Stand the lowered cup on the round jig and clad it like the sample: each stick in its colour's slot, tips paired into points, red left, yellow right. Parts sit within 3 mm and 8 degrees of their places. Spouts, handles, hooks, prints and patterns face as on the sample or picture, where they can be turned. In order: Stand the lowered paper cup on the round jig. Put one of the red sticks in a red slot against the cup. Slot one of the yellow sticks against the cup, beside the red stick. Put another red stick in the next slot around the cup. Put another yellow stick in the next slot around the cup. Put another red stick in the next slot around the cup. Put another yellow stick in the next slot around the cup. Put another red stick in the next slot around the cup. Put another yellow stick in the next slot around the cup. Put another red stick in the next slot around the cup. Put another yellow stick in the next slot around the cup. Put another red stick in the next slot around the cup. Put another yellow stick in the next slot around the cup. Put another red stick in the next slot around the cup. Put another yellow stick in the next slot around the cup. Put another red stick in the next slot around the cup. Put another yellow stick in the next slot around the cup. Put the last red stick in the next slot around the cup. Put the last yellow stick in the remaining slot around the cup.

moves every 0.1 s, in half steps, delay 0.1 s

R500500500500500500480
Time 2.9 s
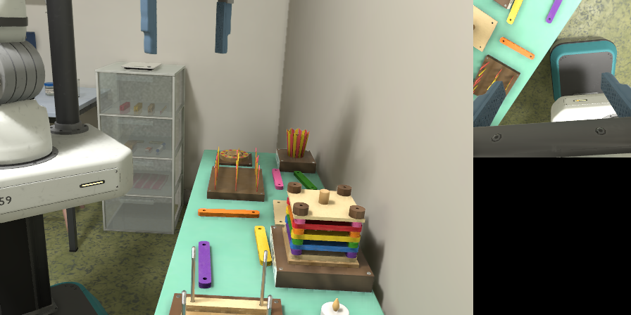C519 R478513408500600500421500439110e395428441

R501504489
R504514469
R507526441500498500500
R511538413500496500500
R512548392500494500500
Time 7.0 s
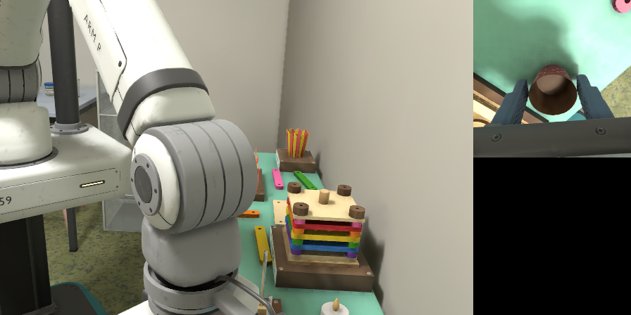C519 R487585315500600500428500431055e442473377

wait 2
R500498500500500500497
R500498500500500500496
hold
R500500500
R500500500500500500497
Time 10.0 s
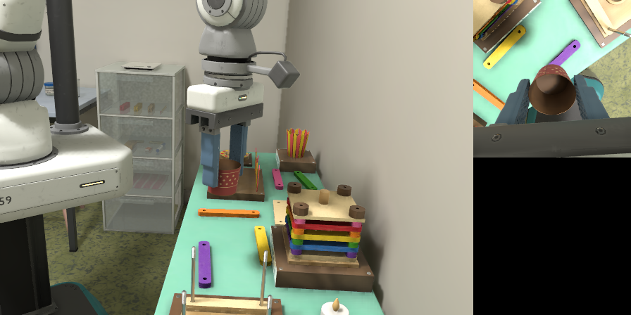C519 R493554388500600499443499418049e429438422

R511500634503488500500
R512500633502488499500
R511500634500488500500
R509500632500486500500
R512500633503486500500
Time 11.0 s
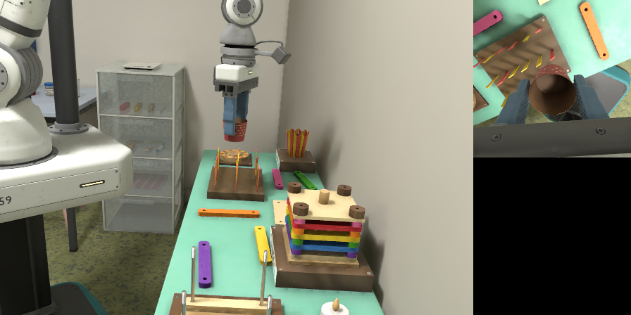C519 R498554455500600499462500407049e427435446

R513500634501488502500
R513500634503488500500
R512500633502488499500
R511502634502490499500
R511518631500492500500
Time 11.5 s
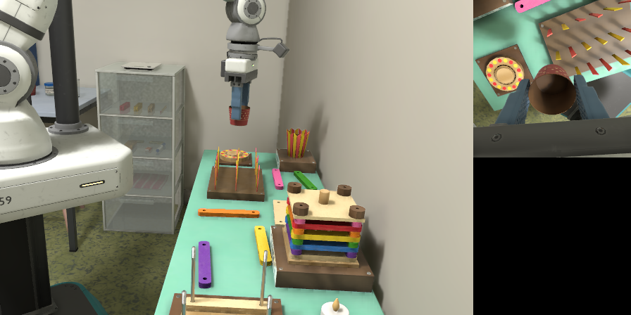C519 R501554488500600499473499404049e432438459

R512538623503492500500
R511568598
R507588568
R506584536500500500500
R504564515
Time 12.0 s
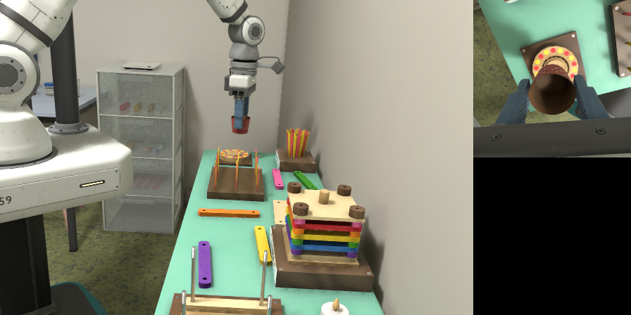C519 R503568513500600500477500403049e441448475

R502532503
hold
hold
hold
R488510491
R478520484
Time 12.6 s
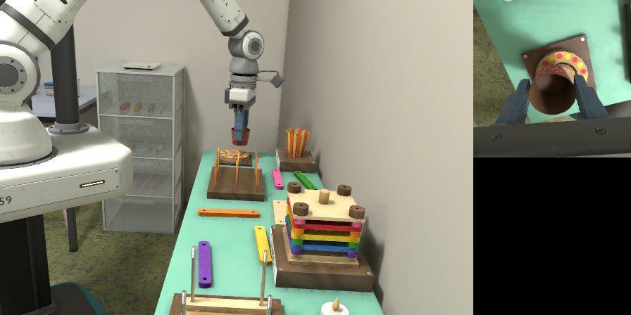C519 R503574514500600500477500403049e445452478

R478526484
R489522493
R498520497
R500516500
hold
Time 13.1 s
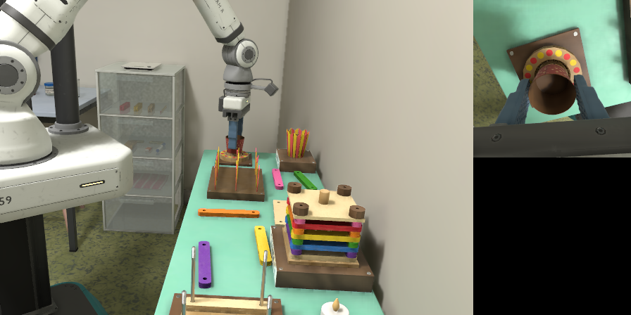C519 R500579511500600500477500403049e446452478

hold
R500500500
hold
hold
R500500500500500500512
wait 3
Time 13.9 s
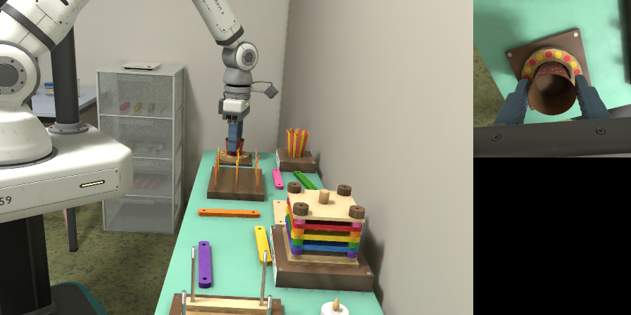C519 R499580511500600500477500403056e446453479

hold
hold
R500488500
R500468500
R499438496502498499540
R498412484500496500540
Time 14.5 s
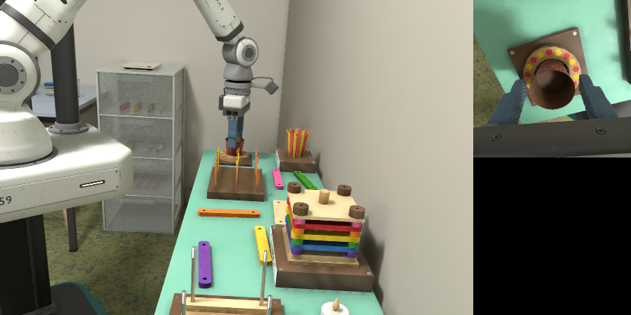C519 R499576511500600500477500403061e445452478

R495406458500494500540
R492426425500490500537
R489458395500488500500
R488482377500486500500
R486496374498486501500
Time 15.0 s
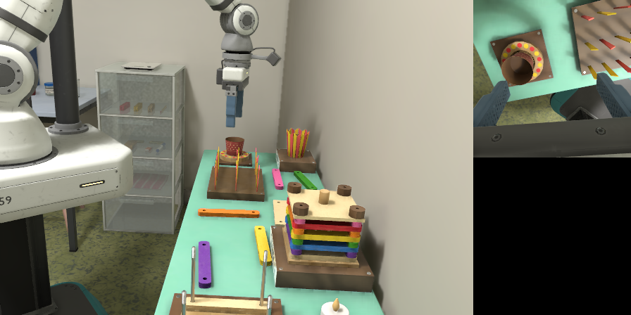C519 R498559494501600500484501401104e434441466

R486500374498486501500
R489500395498488501500
R491500421500490500500
R494500454
R497500480
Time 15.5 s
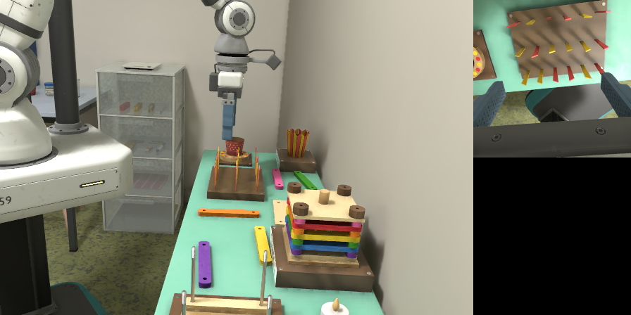C519 R495559469500600501495501400110e429436453

hold
hold
R513500487498516501460
R524500476500536500460
R533502467500560500460
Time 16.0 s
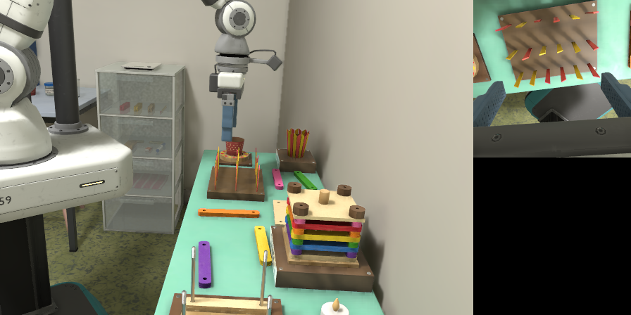C519 R496559466500600500488500401108e429436452

R531502465500580500460
R533502464500590500460
R533504464500594500460
R531506465499594498460
R531512468497594500460
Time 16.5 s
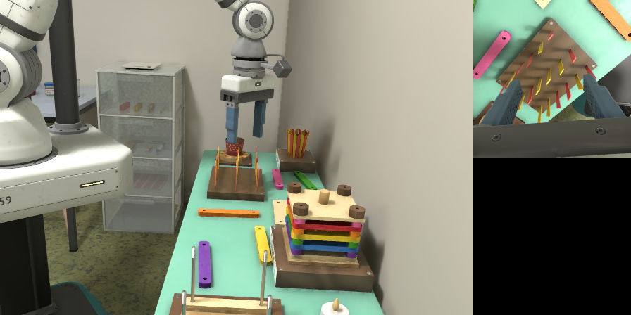C519 R504560457500600501426500433070e435438449

R529520469500592500460
R525530473500586500460
R520536480500568500466
R511542489499544498500
R507546492499522498500
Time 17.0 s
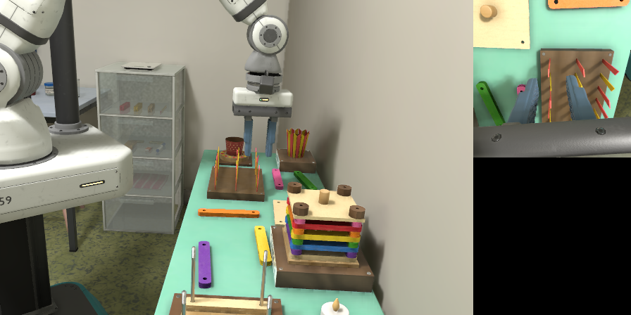C519 R510566451500600500400500497027e443443447

R502546496
R500530500
R500512500
R500500500
hold
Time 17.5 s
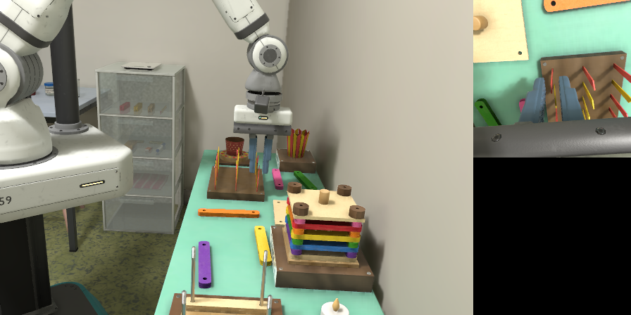C519 R511574450500600500400500503016e448446447

hold
R500500500500500500485
R500500500
hold
hold
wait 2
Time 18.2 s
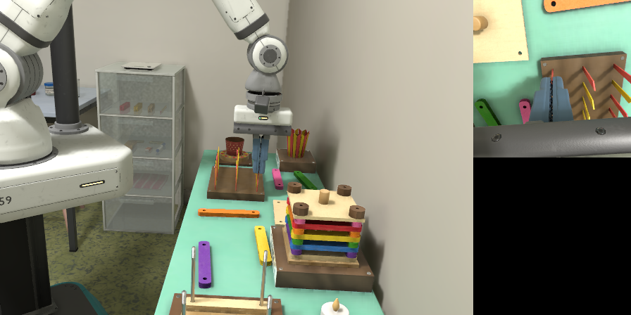C519 R511574450500600500400500503001e448446447

R500484500
R500458500
R501422502
R502394503501502502500
R502390522501506504500
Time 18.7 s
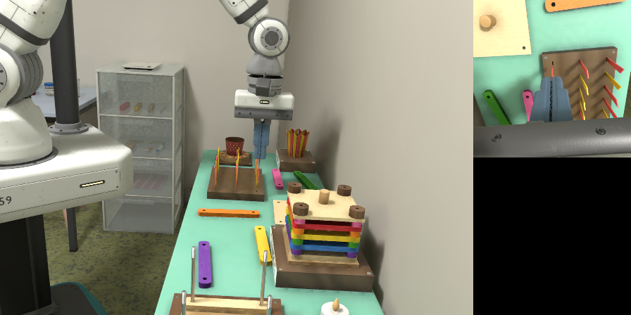C519 R511564450500600500400500503000e444443447

R502412554502508506500
R503454589501508507500
R506498612501510507500
R506526622501510507500
R506538625501510507500
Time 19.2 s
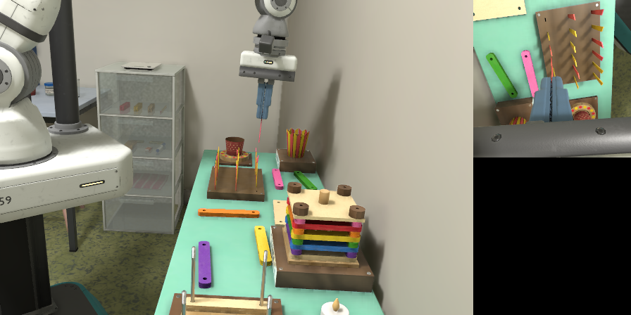C519 R512550468495600501401495510000e437440452

R503538624501510507500
R506540625502510506500
R501542621502510506500
R490548614502508506500
R476552590501506504500
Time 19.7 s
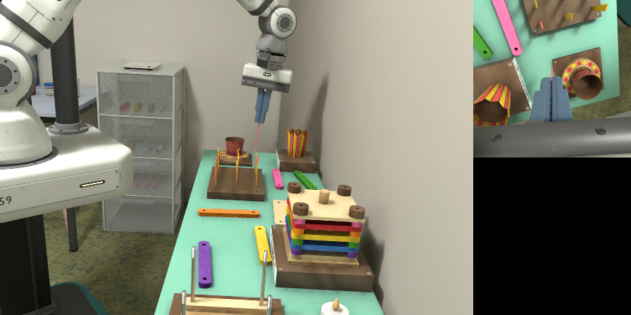C519 R513560499489599502402489518000e447449467

R466550554
R469538522
R482518504
hold
hold
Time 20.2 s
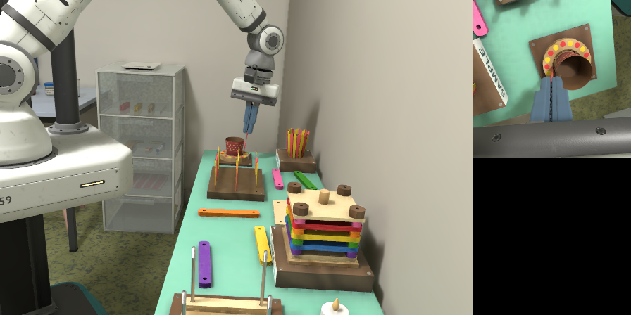C519 R507569509488599502403488520000e449453475

R500500500
hold
R497504500
R494508499
R493514501
R496516501
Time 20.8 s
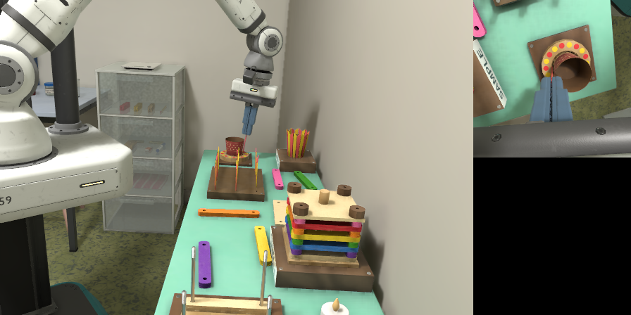C519 R506570509488599502403488520000e449453475

R497518500
R497516500
R497512500
hold
hold
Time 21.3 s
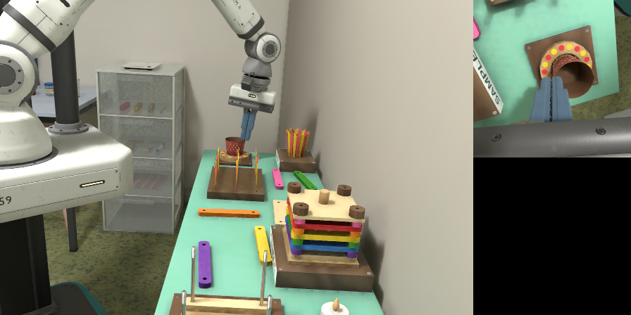C519 R506574510488599502403488520000e450455476

R500500500
hold
hold
hold
R500500500500500500515
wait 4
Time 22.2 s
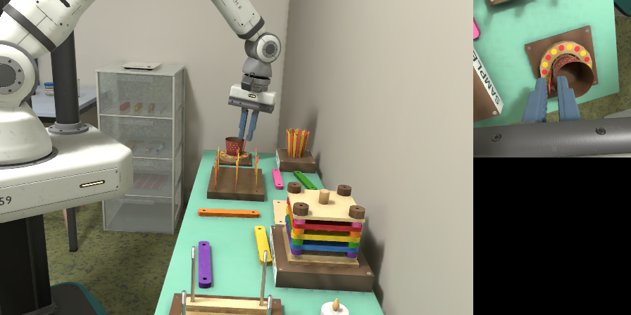C519 R506574510488599502403488520015e450455476

hold
R502492499
R503472498
R502460486502498499500
R495464458501492494500
R486478427500486490500
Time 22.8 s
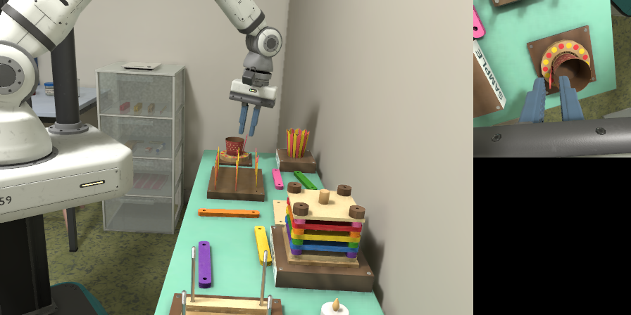C519 R506569509488599503403488520016e449453474

R480486399497480487500
R478496393497480487500
R481512411499484488500
R486528440498488491500
R493540472
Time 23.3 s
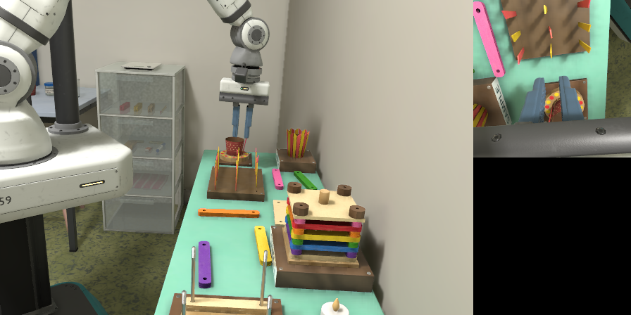C519 R502567487498600501400498506016e441443463

R498538491
R500524500
hold
R500498500
hold
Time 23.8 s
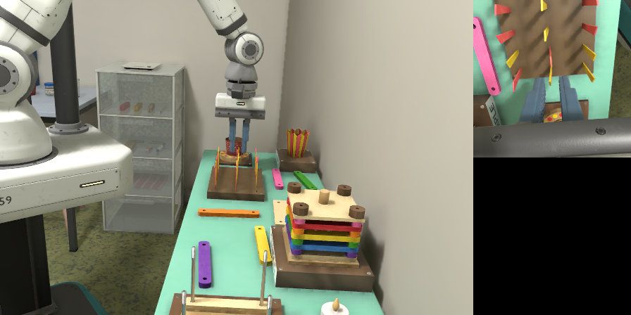C519 R501574483500600500400500503016e443445463

hold
hold
R500500500500500500485
hold
hold
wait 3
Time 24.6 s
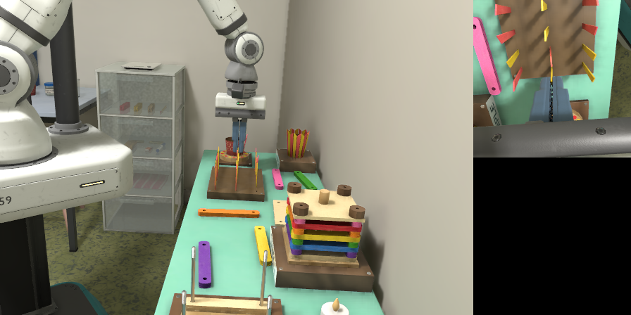C519 R501574483500600500400500503001e443445463

R500490500
R500464500
R505444509501498502500
R513446533501494504500
R525464564499490508500
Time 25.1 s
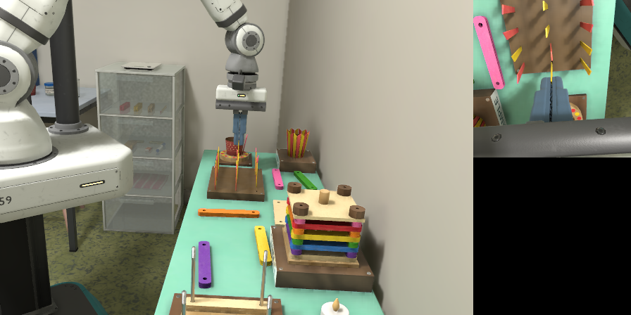C519 R501568484500600500400500502000e440443462

R538490597497486512500
R543508614497482512500
R540518616500482513500
R521520595500484510500
R492524555502490506500
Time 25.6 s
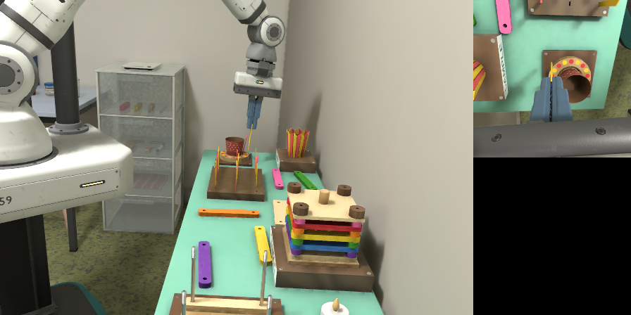C519 R510565506490600498401490490000e448452473

R472524519
R476512501
hold
R500500500
hold
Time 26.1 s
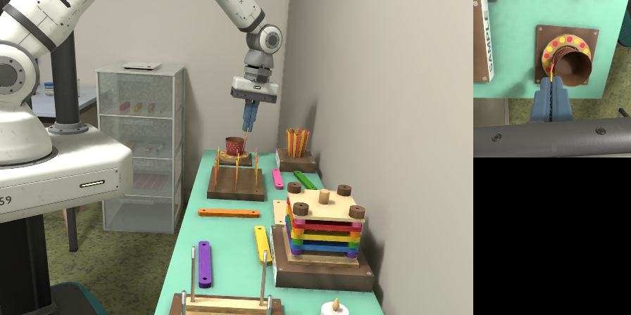C519 R507569514488599498402488485000e449455478

hold
R499504498
R496508498
R494514499
R496516501
R497518500
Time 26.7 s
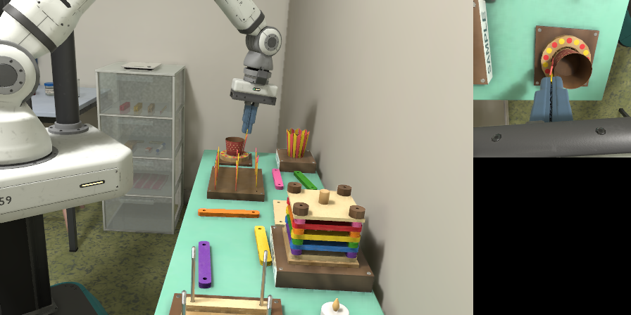C519 R506571513488599499402488485000e450455478

R497518500
R497512500
R500506500498500501500
R500504500
hold
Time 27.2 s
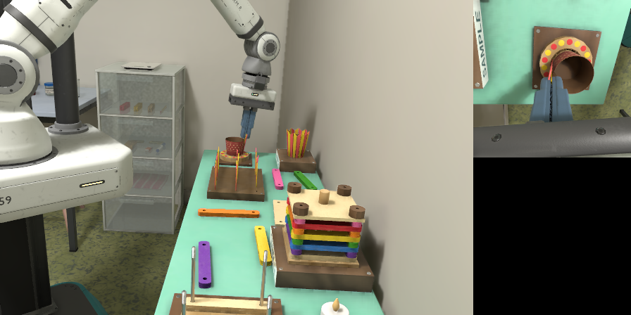C519 R506574513488599498402488485000e451456479

R499504498
R500500500
hold
hold
hold
R500500500500500500515
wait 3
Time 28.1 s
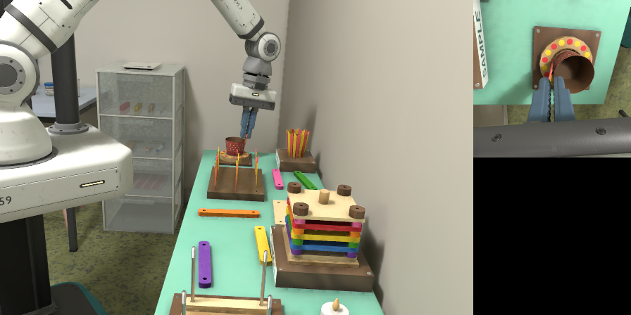C519 R506574514487599498402487486008e451457479

R502494499
R503474498
R506458488502502499500
R509464450502506496500
R511480407499510493500
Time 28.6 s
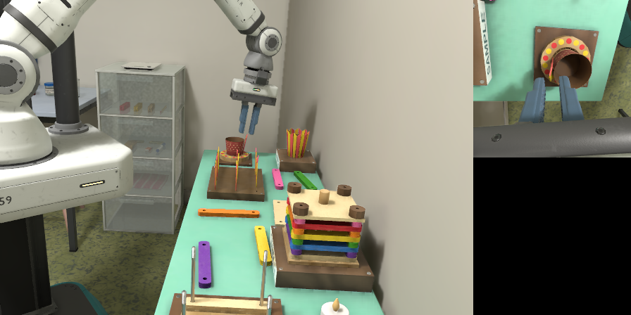C519 R506569513488599498402488486016e449455477

R512492376500512490500
R512492366500514490500
R513494361500514490500
R514496365500514490500
R512506379501512492500
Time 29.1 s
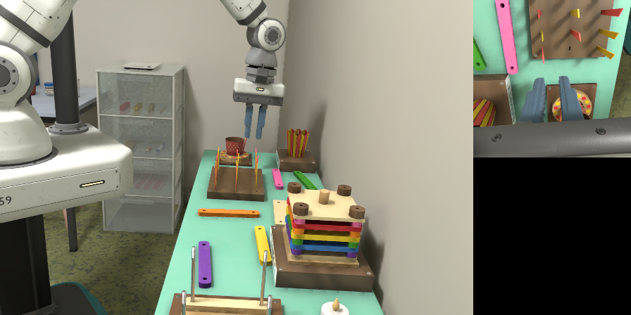C519 R509566484495600500400495496016e446447462

R509518404501508494500
R505536445498504497500
R502546480
R502534499
R500514500500500500500
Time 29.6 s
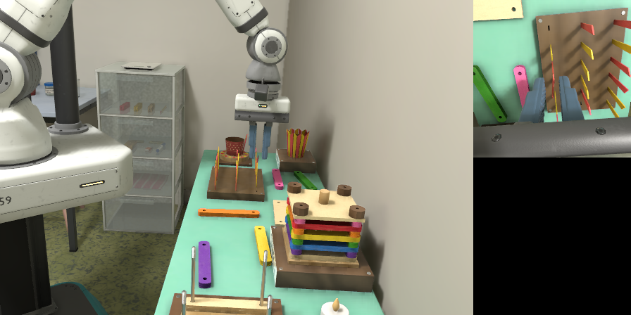C519 R511572464500600500400500503016e448446453

hold
hold
R501500502500500500485
hold
hold
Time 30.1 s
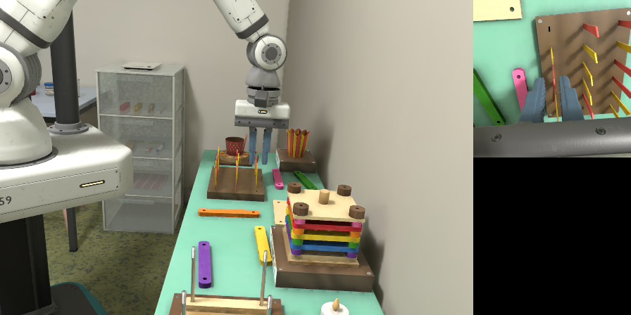C519 R511574464500600500400500503012e449447454

hold
hold
hold
R500498500
R500482500
R500458500
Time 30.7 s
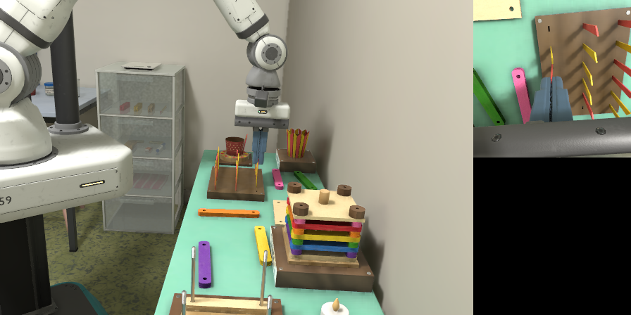C519 R511574464499600500400499503000e449447454

R501424502500498500500
R500396503500494500500
R500394523500486503500
R499412551497478505500
R502456584496472508500
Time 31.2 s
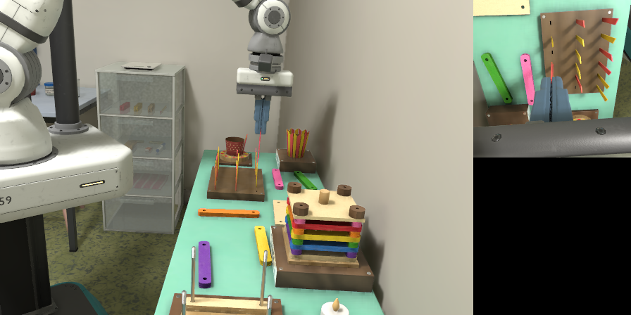C519 R511555465499600500400499498000e438441452

R501496608498470507500
R500528620498470507500
R502538623498470507500
R501540621499470508500
R501540621501472507500
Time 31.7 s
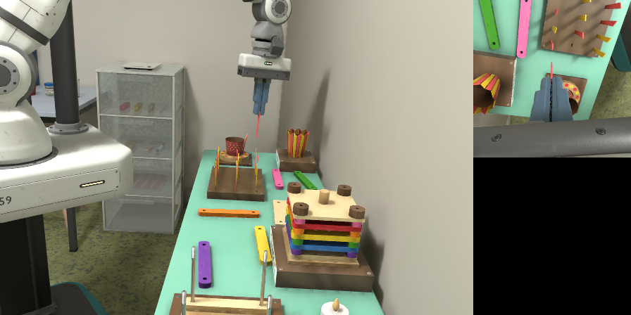C519 R512553491494600496404493473000e442445465

R493544612501474507500
R485548595502478506500
R476550560501484504500
R468548520501492502500
R472536497
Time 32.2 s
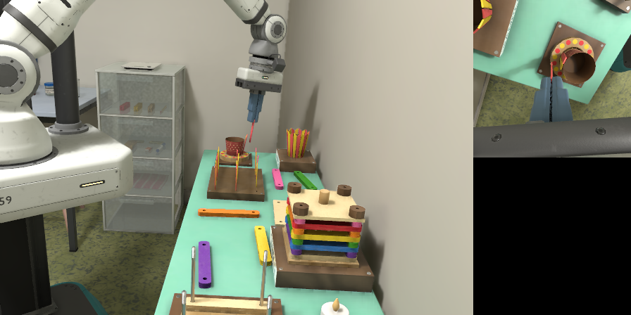C519 R509565516489599494412487454000e449456480

hold
hold
hold
R499500498
R496504498
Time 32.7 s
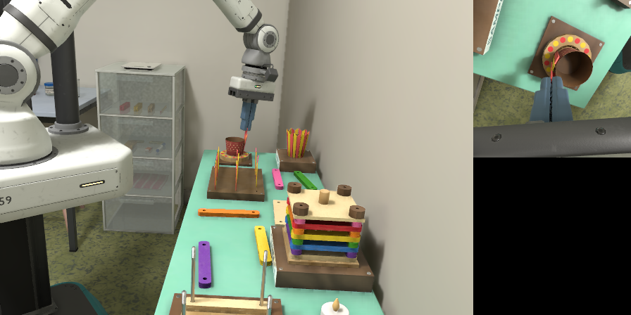C519 R506569516489599494413487453000e449456480

R496508498
R496514498
R496518498
R496518498
R497516500
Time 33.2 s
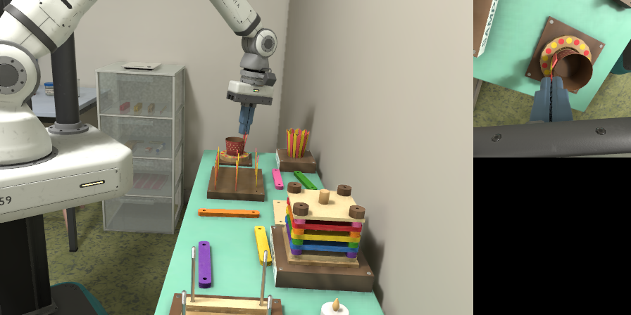C519 R505572516489599494413487453000e449456481

R499510498
hold
hold
R500500500
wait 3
R500500500500500500515
hold
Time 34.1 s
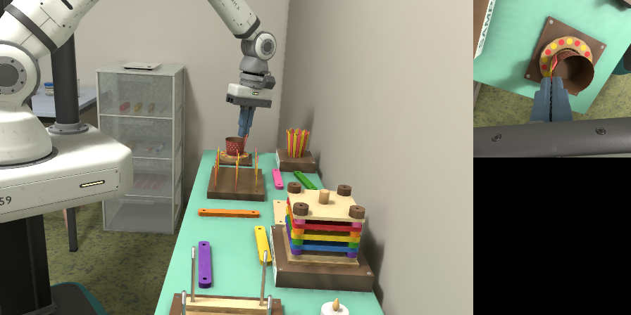C519 R505574516489599494413487453000e450457481

hold
hold
R502490499
R503468500500502500500
R498456484500510497500
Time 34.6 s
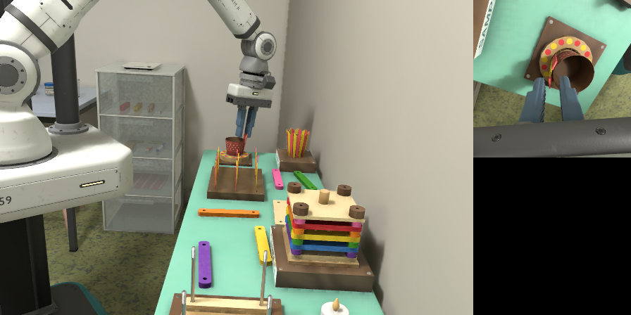C519 R505573516489599494413487453016e450457481

R479466448501526492500
R460482410501542489500
R446490385503552488500
R445494381503552488500
R449504393503548490500
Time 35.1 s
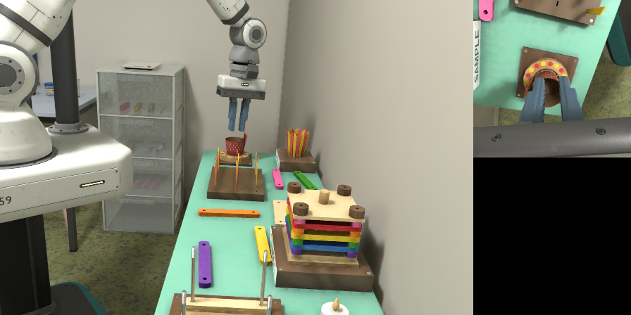C519 R498567500495600497403494477016e440445470

R462520418502538493500
R478540456
R493544485499506498500
R500530500
R501510502500500500500
